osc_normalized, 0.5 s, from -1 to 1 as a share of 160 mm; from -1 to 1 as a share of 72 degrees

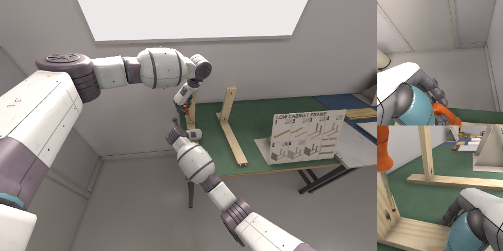R 723 -5 820, 53 9 -84, 15 -99 -1, 34, tips 21 21 153, 23 94 155, 9 56 79. L 739 39 1052, 33 -17 -93, 56 -76 34, 11, tips 22 -42 152, 35 -77 155, 8 -71 153. Base. Head 2 46. Camera 125 2 1538, 69 3 -72, 4 -100 0

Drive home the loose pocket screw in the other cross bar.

[0.000, 0.000, 0.000, 0.000, 0.000, 0.000, 0.68, 0.006, 0.000, 0.000, 0.000, 0.000, 0.000, 0.000, 0.000, 0.000, 0.029, -0.006, 0.015, -0.273, 0.139, 0.729, 1.00, 0.000, 0.000, 0.000, 0.000, 0.000, 0.000, 0.000, 0.000, 0.000, 0.000, 0.000, 0.000, 0.000, 0.000]
